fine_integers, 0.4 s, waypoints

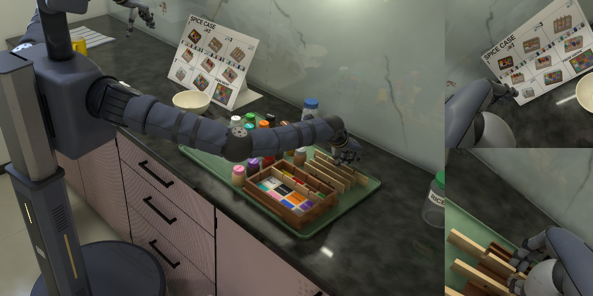R 576 -663 41, 0 0 -100, 98 -18 0, 12, tips 15 34 124, 24 60 126, 6 60 126, -10 40 66, -21 39 60. L 479 149 334, 0 0 -100, -100 0 0, 96, tips 15 12 123, 21 -106 124, 4 -106 125, -13 -107 122, -28 -104 102. Base. Camera -621 -1148 960, 63 52 -57, 64 -77 0
57573,-66337,4147,24060,20159,-5,1156,1472,3351,12407,2353,5988,12583,602,6027,12553,-1001,4042,6611,-2116,3940,5951,47927,14889,33351,22215,-22211,-3,9600,1511,1200,12309,2105,-10567,12423,400,-10622,12529,-1252,-10688,12155,-2813,-10440,10220,0,0,0

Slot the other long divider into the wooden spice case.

57571,-66349,4155,24056,20089,91,280,1472,3751,12507,2353,5388,12583,602,5527,12553,-1005,4051,6594,-2172,3947,5906,48012,14790,33345,22218,-22211,6,9600,1511,1200,12309,2105,-10567,12423,400,-10622,12529,-1252,-10688,12155,-2813,-10440,10220,-3,-1,13
